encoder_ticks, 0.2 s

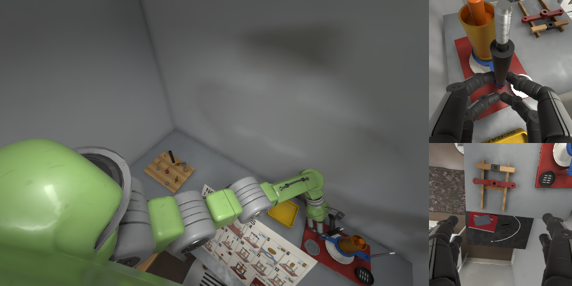R joints 71 -29 96 46 118 150 47, 206 -562 265, 0 0 -100, 100 1 0, 126, tips 18 -74 147, 18 74 147, -18 74 147, -18 -74 147. L joints -38 37 23 14 66 -83 23, 452 -286 112, -27 -58 -77, -91 42 -1, 12, tips 18 14 146, 18 -14 146, -18 -7 144, -18 7 144. Torso joints 821. Base. Head 28 50. Camera 101 32 864, 56 30 -77, 47 -88 0
2856,1718,3144,2574,3394,3752,2580,126,18,-74,147,18,74,147,-18,74,147,-18,-74,147,1621,2471,2314,2207,2793,1107,2307,12,18,14,146,18,-14,146,-18,-7,144,-18,7,144,821,0,0,2048,2366,2619

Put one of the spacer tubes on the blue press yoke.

2856,1718,3145,2575,3394,3752,2580,126,18,-74,147,18,74,147,-18,74,147,-18,-74,147,1622,2470,2315,2208,2794,1106,2308,0,18,13,145,18,-12,145,-18,-6,143,-18,5,143,821,0,0,2048,2365,2618
